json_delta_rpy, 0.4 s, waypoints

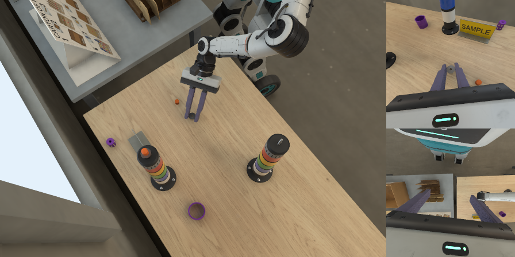R 301 53 482, 0 0 -100, 0 100 0, 128. L 503 421 42, 50 50 -71, 71 -71 0, 26. Base. Camera 632 824 1132, -10 -31 -94, -91 41 -4

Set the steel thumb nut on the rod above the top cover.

{"right": {"position": {"x": -0.4, "y": -0.1, "z": 0.2}}, "left": {"position": {"x": -30.2, "y": 58.3, "z": 126.5}, "rotation": {"roll": 0.4, "pitch": -0.1, "yaw": 2.3}, "grip": 0.16}}
